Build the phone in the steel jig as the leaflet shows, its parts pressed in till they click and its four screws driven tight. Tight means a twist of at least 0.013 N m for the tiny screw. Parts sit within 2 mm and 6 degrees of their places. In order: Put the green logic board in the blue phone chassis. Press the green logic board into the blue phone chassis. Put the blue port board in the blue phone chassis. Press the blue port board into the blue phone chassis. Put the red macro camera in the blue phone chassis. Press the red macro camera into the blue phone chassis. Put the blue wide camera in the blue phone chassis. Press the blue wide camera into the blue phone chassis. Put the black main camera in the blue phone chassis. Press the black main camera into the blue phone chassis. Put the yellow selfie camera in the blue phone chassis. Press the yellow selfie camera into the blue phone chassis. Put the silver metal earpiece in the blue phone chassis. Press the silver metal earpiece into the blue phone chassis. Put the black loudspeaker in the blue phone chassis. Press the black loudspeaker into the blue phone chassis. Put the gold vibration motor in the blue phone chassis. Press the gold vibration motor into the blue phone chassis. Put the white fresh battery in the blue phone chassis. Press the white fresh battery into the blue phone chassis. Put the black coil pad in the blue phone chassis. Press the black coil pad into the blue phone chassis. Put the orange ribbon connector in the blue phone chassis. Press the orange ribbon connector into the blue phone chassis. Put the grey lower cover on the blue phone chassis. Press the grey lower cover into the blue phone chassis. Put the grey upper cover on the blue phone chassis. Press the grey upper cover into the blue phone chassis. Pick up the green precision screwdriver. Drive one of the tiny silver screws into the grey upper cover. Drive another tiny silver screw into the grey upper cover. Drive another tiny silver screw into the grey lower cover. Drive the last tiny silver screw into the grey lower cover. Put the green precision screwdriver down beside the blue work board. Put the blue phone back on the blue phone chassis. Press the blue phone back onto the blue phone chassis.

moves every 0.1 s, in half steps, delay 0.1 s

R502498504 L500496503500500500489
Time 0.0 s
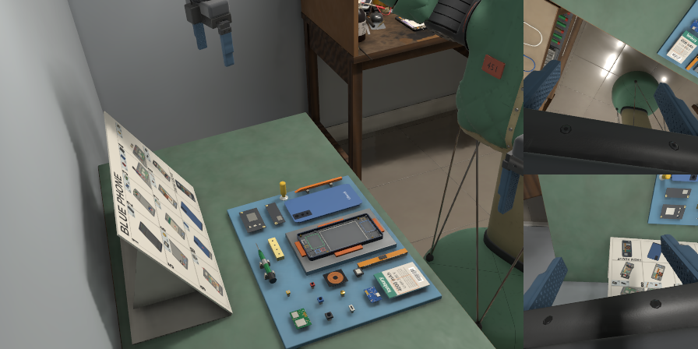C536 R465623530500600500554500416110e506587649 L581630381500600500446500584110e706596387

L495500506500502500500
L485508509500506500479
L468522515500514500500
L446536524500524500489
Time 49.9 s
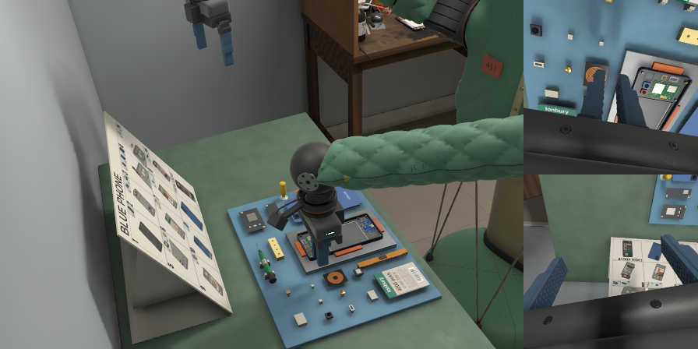C536 R465623530500600500554500416110e506587649 L511691434500600500473500596015e629602398

L509500421500504500500e508526486
L508502438499504502500e503524490
L507508449499504502500
L506512464
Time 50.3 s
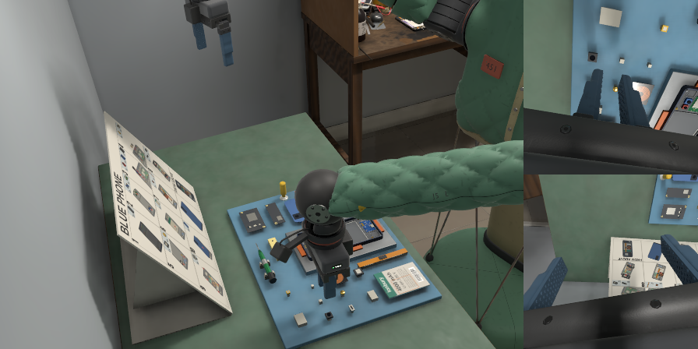C536 R465623530500600500554500416110e506587650 L512692417500600500476500597020e634605394

L504512478
L503510492
hold
L502500501
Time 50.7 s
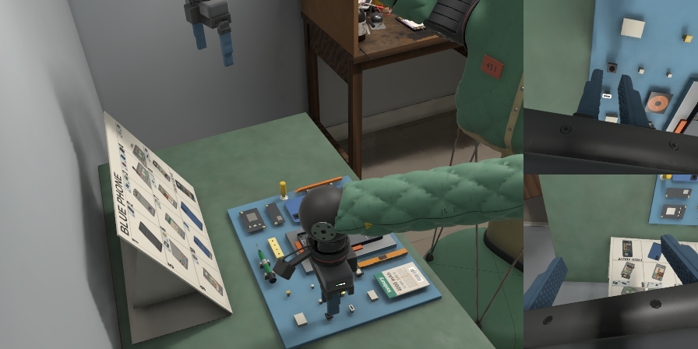C536 R465623530500600500554500416110e506587649 L513695411500600500477500597020e635607393

L502498501500502500500
hold
L503496500500500500500
hold
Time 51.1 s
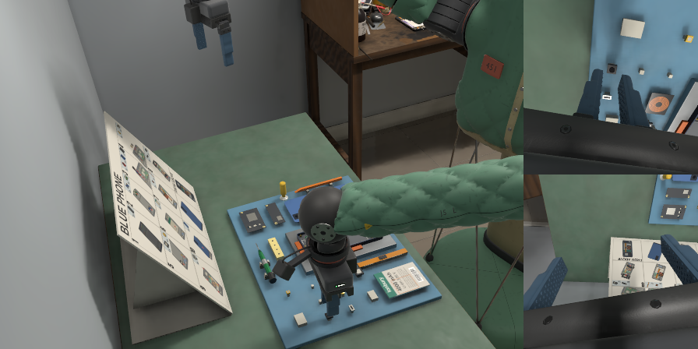C536 R465623530500600500554500416110e506587649 L513695411500600500478500597020e635608393

L502498501
L502506501500496500500
L502514501500492500500
L503520500500490500500
L503520500500492500500e478514506
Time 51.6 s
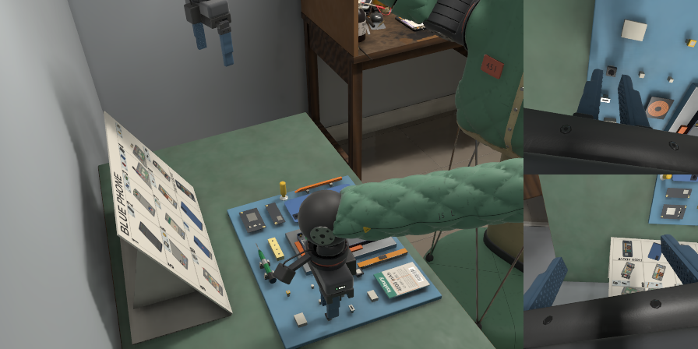C536 R465623530500600500554500416110e506587649 L513697411500600500474500596020e635608393

L502514501500496500500
L502506501
L503504500
hold
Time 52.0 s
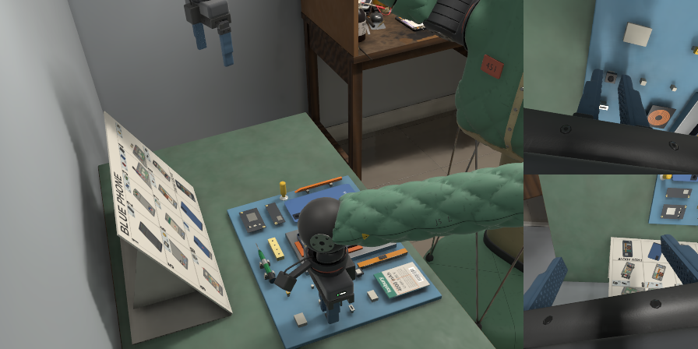C536 R465623530500600500554500416110e506587649 L512701412500600500471500596020e634609393

L503498500500500500480
hold
hold
hold
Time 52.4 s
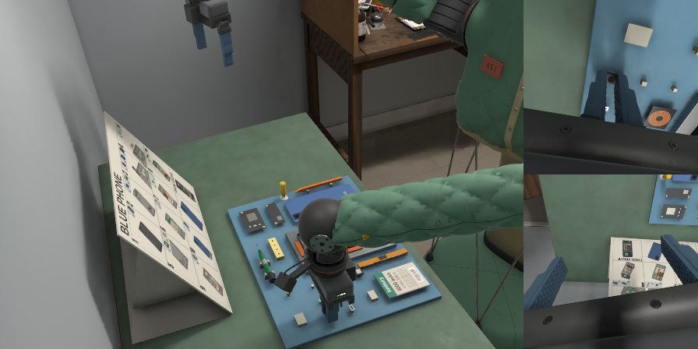C536 R465623530500600500554500416110e506587649 L512701411500600500471500596011e634609393

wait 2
L503484500
L503472502
L502464517
L500464533
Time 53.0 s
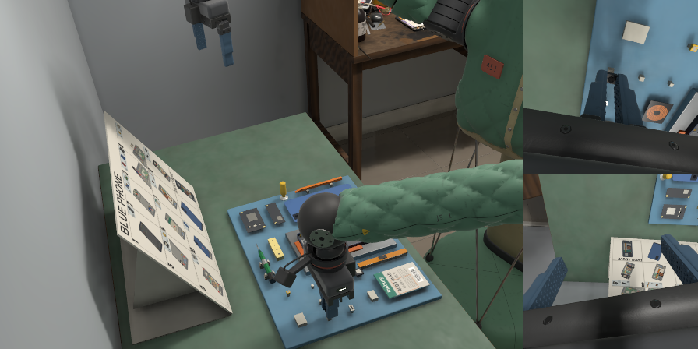C536 R465623530500600500554500416110e506587649 L513698412500600500471500596011e634608393

L495468555e470486519
L492478575e461486523
L488486593e455492525
L489494601e451496527
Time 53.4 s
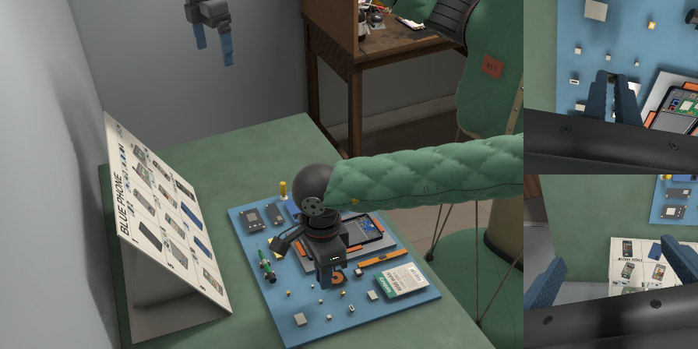C536 R465623530500600500554500416110e506587649 L511692426500600500471500596011e631604396

L492500595e451500527
L494502579e455502525
L496506563
L496508548
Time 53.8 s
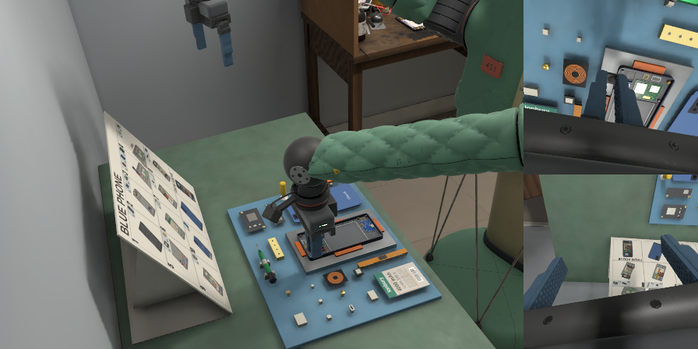C536 R465623530500600500554500416110e506587649 L509693445500600500471500596011e623601402

L499510527
L501510511
L503506502
hold
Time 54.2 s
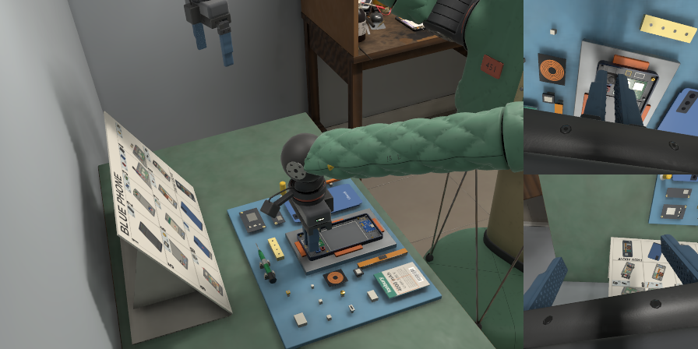C536 R465623530500600500554500416110e506587649 L508695450500600500471500596011e620601404

hold
hold
L503502500
L503508500
L504510498
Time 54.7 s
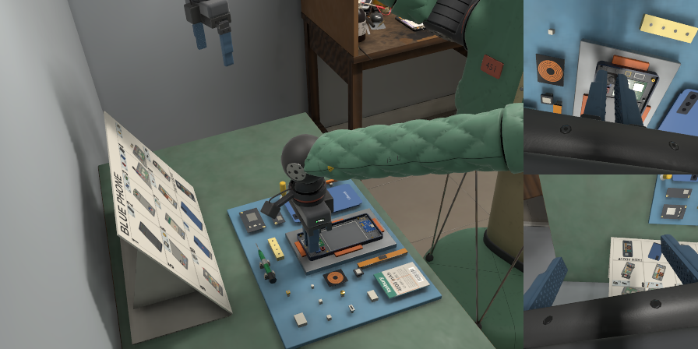C536 R465623530500600500554500416110e506587649 L508696451500600500471500596011e620602403

L504506498499498502500
L503502500
L503498500500500500510
L503498500500500500505
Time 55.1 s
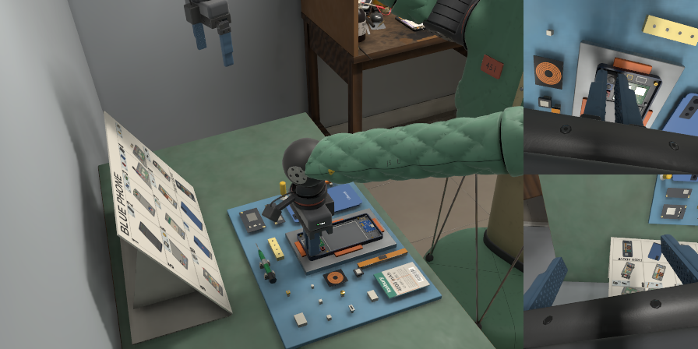C536 R465623530500600500554500416110e506587649 L508698450500600500470500595011e620603403

hold
hold
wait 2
L503494500
L503492500
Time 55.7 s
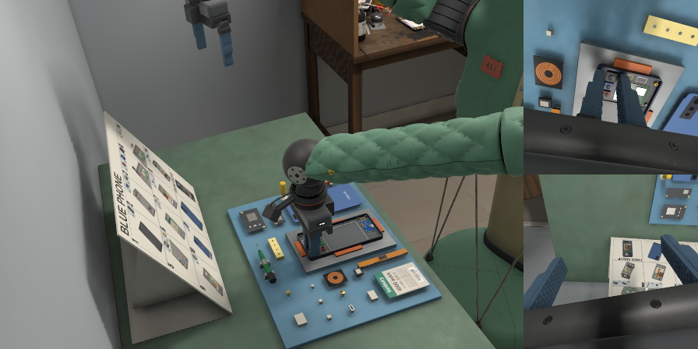C536 R465623530500600500554500416110e506587649 L508698450500600499470501595016e619603403

hold
L503496500502500501484
L503496500
hold
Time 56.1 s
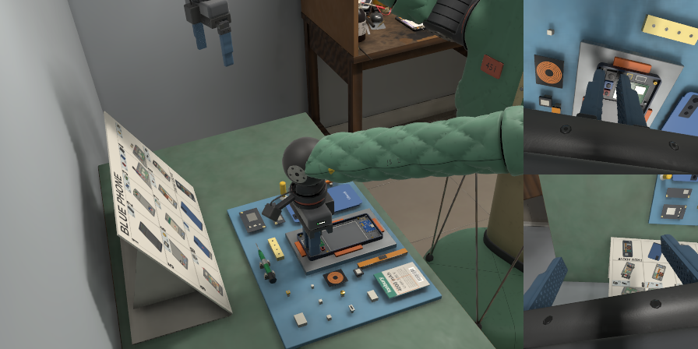C536 R465623530500600500554500416110e506587649 L508697450500600500470500595016e620603403

hold
L503498500
L503504500
L503510500e482512506
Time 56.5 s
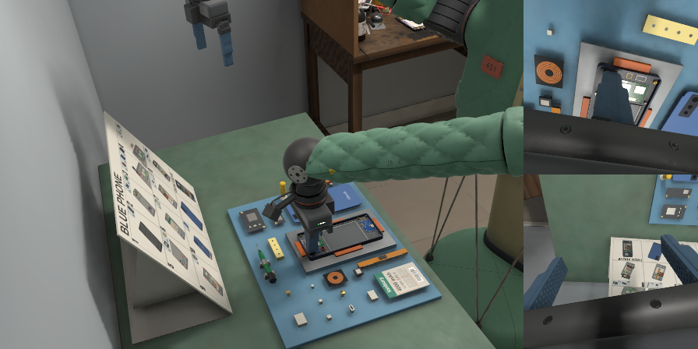C536 R465623530500600500554500416110e506587649 L508697450500600500470500595000e620603403

L503510500
L503512500
hold
hold
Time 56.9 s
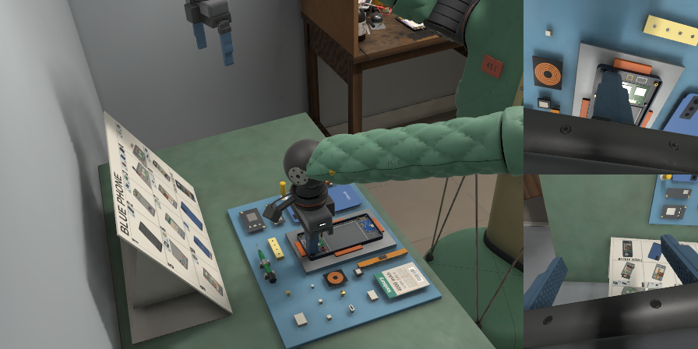C536 R465623530500600500554500416110e506587649 L508698450499600500470500595000e620603403

L503500500
L504486498
L499470489
L490458477500500500510
